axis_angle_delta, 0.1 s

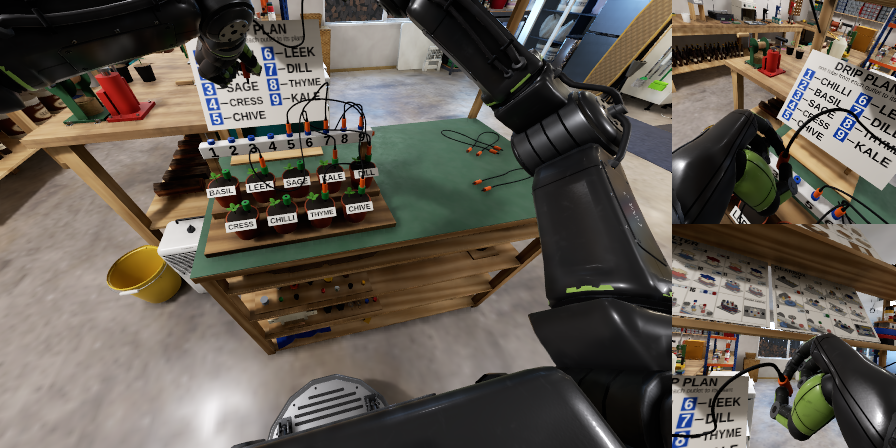R 696 -162 484, 84 24 -48, 53 -43 73, 2, tips 18 34 106, 18 57 107, 7 45 62, -10 43 56, -22 42 51. L 659 47 358, 63 -38 -68, -55 -84 -4, 2, tips 18 -34 106, 19 -57 108, 7 -45 62, -10 -43 56, -22 -41 51. Base. Camera 101 -17 491, 65 -14 -74, -21 -98 0

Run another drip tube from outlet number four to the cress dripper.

right position: 0.0 0.0 0.0; rotation: 0.96 0.28 -0.08 0.1; gripper: 0.0; thumb: 0.1 0.7 -0.3; index: 0.1 -0.7 -0.4; middle: 0.0 0.0 0.0; ring: 0.0 0.0 0.0; little: 0.0 0.0 0.0
left gripper: 0.0; thumb: 0.0 -0.6 -0.3; index: 0.1 0.9 -0.5; middle: 0.0 0.0 0.0; ring: 0.0 0.0 0.0; little: 0.1 0.1 0.1
